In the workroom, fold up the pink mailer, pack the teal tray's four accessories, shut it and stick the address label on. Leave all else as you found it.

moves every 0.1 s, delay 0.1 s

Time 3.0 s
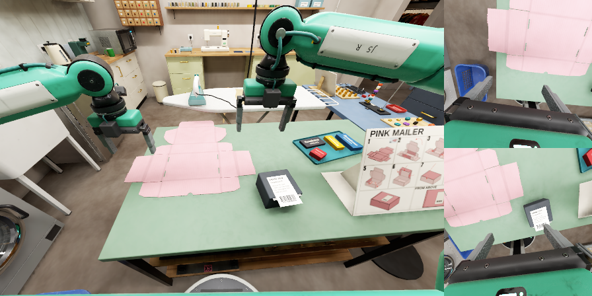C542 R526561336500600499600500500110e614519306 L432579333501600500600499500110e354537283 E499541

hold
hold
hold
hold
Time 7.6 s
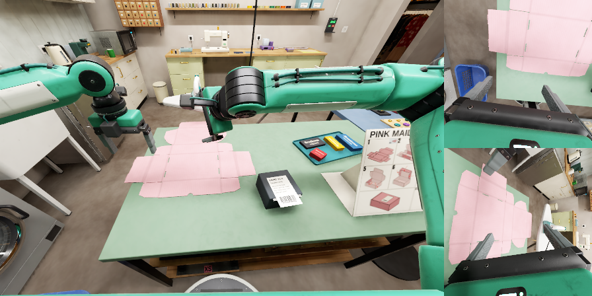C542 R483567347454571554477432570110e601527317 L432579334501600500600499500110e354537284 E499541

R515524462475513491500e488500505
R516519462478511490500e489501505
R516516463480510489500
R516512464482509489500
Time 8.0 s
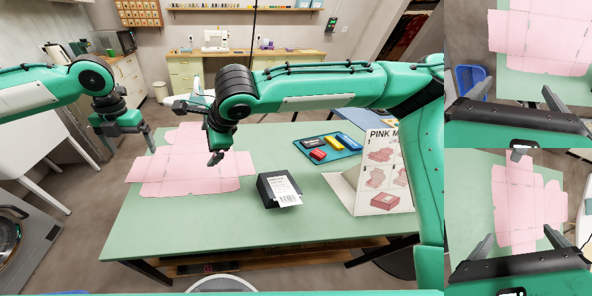C542 R489576331474591532484464592110e596526320 L432578334501600500600499500110e354537284 E499541

R516507467484507490500e492501503
R515504470487506491500e493502503
R514503474489505491500e493502503
R512501478491504492500e493502503
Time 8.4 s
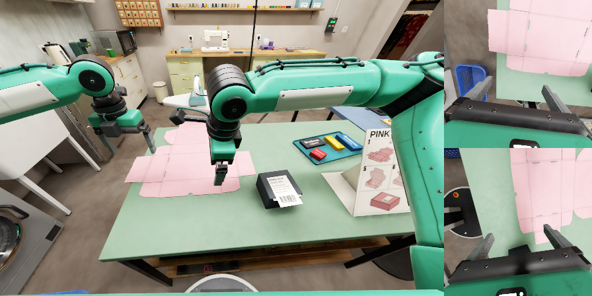C542 R496579317490599513490486599110e593526321 L432578334501600500600499500110e354537284 E499541

R510500482492503493500
R508500485494502495500
R506499490496501496500
R504499494
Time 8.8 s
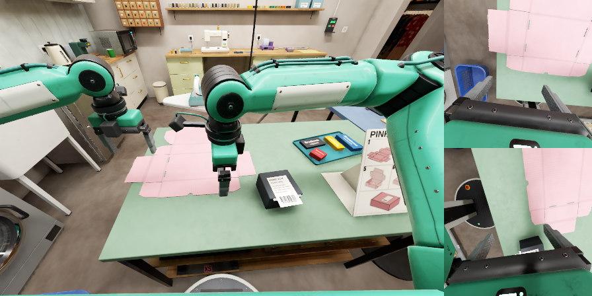C542 R499579311500600504493496600110e591526321 L432579334501600500600499500110e354537284 E499541

hold
R501499499500500500500
R501499499
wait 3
R502499499
hold
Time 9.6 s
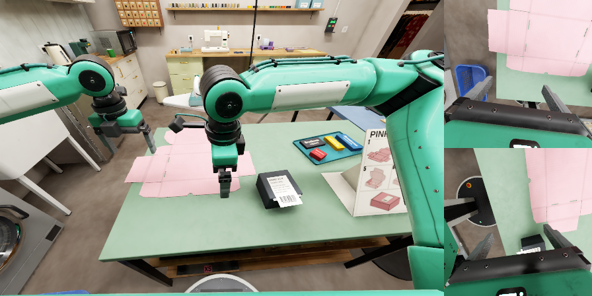C542 R499579311500600503493497600110e591526321 L432579334501600500600499500110e354537284 E499541

R502499498
hold
R501499499
hold
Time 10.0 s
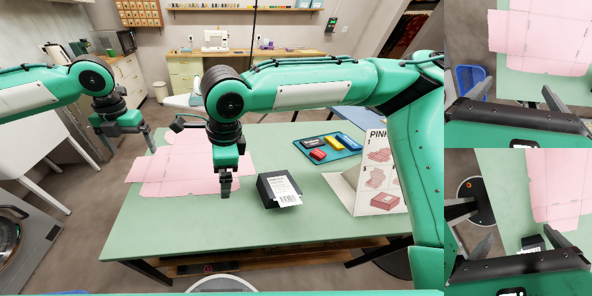C542 R500579310500600503493497600110e592526321 L432579334501600500600499500110e354537284 E499541

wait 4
R490505506 L506505514497489497496
R479511513 L511510530495478494491
R475514516 L512513538494474494500
R476514516 L512513537494474494496
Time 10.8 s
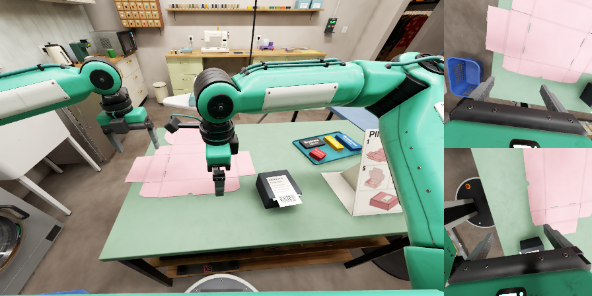C542 R493582315500600503493497600110e584528324 L435582343507600495597494522101e358539291 E499541

R477513514 L513511535494474493500e515504520
R476512514 L513511535494474493495e515504519
R476512514 L512511536494474493500e515506519
R476513515 L513512538495474493496e516509520
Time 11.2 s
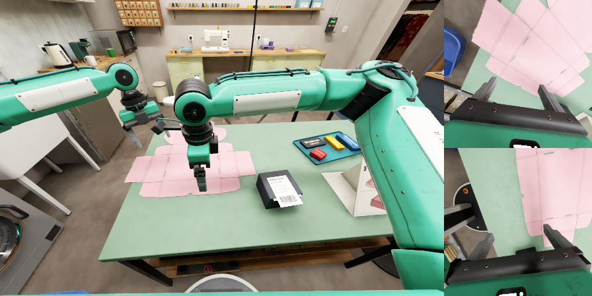C542 R482588321500600503493497600110e574532327 L440587359520597490580489558092e365541299 E499541

R476513515 L513512538495474493500e517507519
R476514515 L513511537494474493496e517508518
R477515514 L513511537494474494500
R479516514 L513512537495474494495
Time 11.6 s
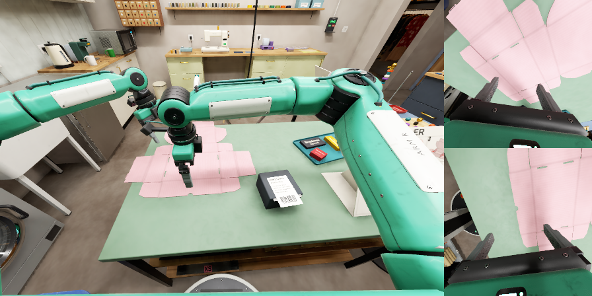C542 R472595328500600503493497600110e563536329 L446592376534594491550490586084e372544307 E499541

R481520513 L512515537495473493500
R483523510 L511519535494473493496
R486526508 L510525529494474493500
R490527507 L509529523495476494497e509516508
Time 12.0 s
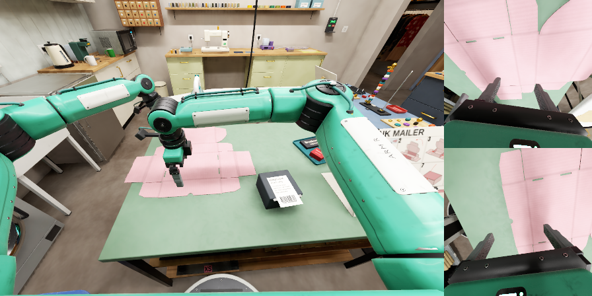C542 R463606334500600503493497600110e555543330 L451602393547588499507498600075e378551313 E499541

R493526504 L506530515497485496500e509514508
R497523501 L503528508500494499500
R499517500e497510501 L502522503
R500511499e498504500 L501515501501500500500
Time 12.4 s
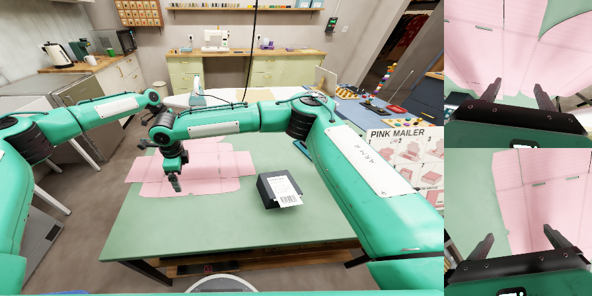C542 R460616336500600503493497600110e552549331 L452614398550587503493501600072e381556314 E499541

R501506499e499502500 L501508499
Re500502500 L501501499500500500497
L501498499500500500497
hold
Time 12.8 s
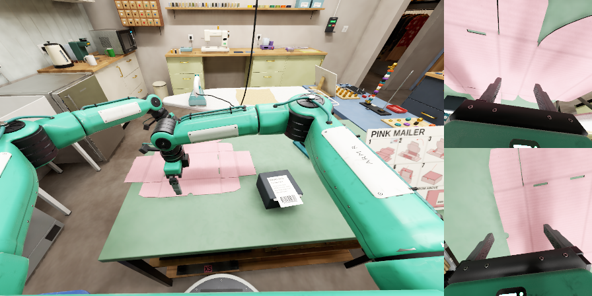C542 R460618336500600504493496600110e552548331 L452616399550587503493501600069e381557315 E499541

L501498499
hold
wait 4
L502498498
hold
